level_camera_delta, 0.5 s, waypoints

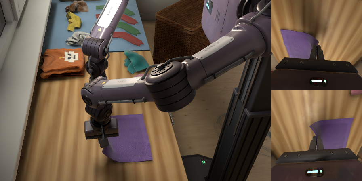R -118 859 892, 4 100 -5, 99 -3 14, 3. L -95 859 708, 1 99 14, -99 3 -14, 3. Base. Camera 1717, 2 65 76, 100 -3 0

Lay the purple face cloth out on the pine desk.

R549522508492500555498 L550523509492500556497 B500500500
